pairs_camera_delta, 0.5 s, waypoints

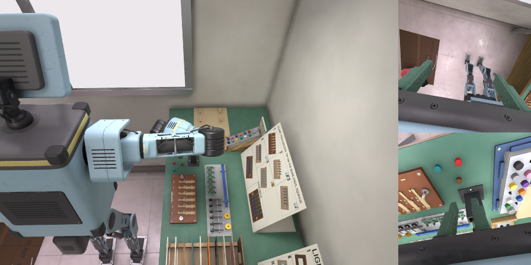R -95 108 1274, 39 58 72, -2 -77 63, 24. L -804 -271 1088, 0 63 77, 100 -2 1, 110. Base. Camera 1146, 0 -64 -77

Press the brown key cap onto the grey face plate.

R: position x=-4 y=+36 z=+28 rotation rx=+0.1 ry=+3.6 rz=-3.1 | L: position x=+0 y=+0 z=+0
